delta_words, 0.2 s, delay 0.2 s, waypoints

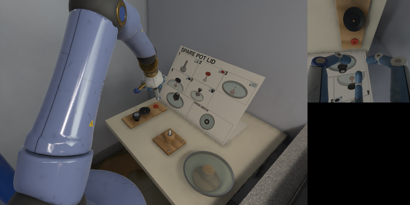R 8 471 711, 14 90 41, -25 -37 90, 39, tips 0 -28 132, 24 14 132, -24 14 132. Base. Camera 1398, 0 60 80, 100 0 0

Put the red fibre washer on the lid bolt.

R right 2 down 18 away 6 tipnear 20 ccw 18 tipleft 1 open 1t500500500i501500500m499500500 B500500500
